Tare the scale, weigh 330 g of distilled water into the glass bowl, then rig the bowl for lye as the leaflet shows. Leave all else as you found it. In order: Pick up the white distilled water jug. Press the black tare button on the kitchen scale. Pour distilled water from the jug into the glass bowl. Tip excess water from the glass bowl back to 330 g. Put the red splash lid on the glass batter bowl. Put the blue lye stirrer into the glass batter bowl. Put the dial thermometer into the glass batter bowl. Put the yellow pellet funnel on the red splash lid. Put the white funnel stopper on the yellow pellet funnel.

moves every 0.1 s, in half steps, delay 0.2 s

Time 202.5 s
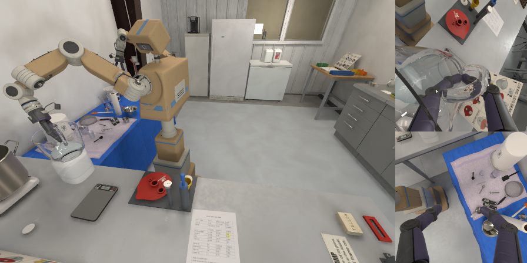C533 R335588602478592468417500556075t500454646i500545647e404534631 L342606403545586477544456421000t500507646i500492646e360526459

L502486503
L502486503501500502500
L502486506
hold
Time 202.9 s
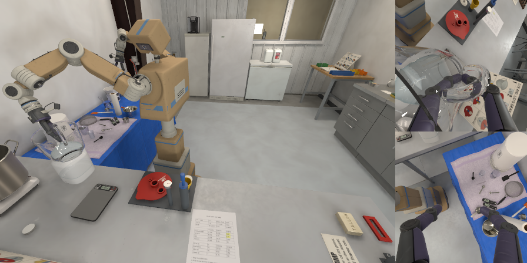C533 R335588602478592468417500556075t500454646i500545647e404534631 L342606403545586477543456421000t500507646i500492646e360526458

hold
L502488503
hold
hold
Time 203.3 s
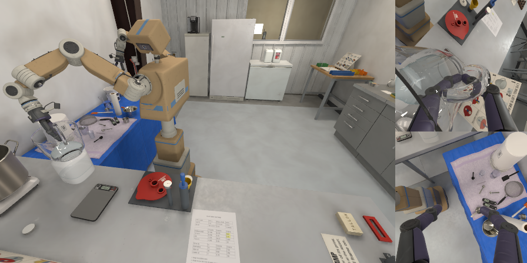C533 R335588602478592468417500556075t500454646i500545647e404534631 L342606403546586476543455422000t500507646i500492646e360526459

hold
hold
hold
hold
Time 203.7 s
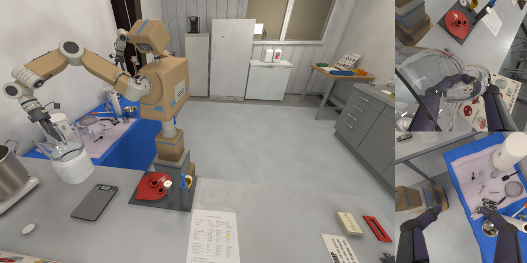C533 R335588602478592468417500556075t500454646i500545647e404534631 L342606403546586476543455422000t500507646i500492646e360526459

hold
hold
hold
hold
